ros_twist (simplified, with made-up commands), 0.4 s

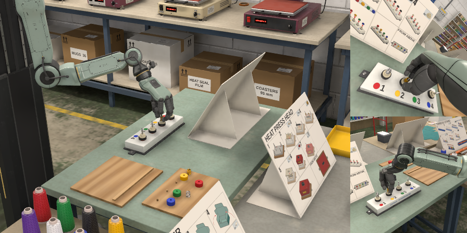R 456 270 81, 0 0 -100, 100 -9 0, 22, tips 19 36 149, 30 77 150, 8 77 150, -13 48 79. Base. Camera 1587 -1248 988, -52 74 -43, 82 57 -2

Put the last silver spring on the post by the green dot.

twist: {linear: {x: 0.007, y: -0.008, z: 0.071}, angular: {x: 0.00, y: 0.00, z: 0.00}}
gripper: {position: 0.022}
thumb: {thumb_x: 0.000, thumb_y: 0.000, thumb_z: 0.000}
index: {index_x: 0.000, index_y: 0.000, index_z: 0.000}
middle: {middle_x: 0.000, middle_y: 0.000, middle_z: 0.000}
ring: {ring_x: 0.000, ring_y: 0.000, ring_z: 0.000}
cmd_vel: {linear: {x: 0.000, y: 0.000}, angular: {z: 0.000}}
